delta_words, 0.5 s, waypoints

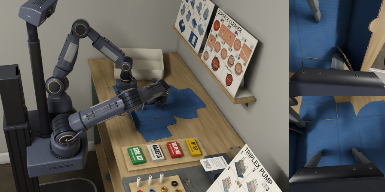R 88 1224 1783, -19 86 47, 93 0 37, 100. L -63 1213 1845, 0 100 0, -92 0 -38, 0. Base. Camera 2102, 2 54 84, 100 -4 0

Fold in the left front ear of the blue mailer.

R left 2 down 12 tipnear 1 open 1 L up 6 away 27 ccw 7 open 1 B500500500
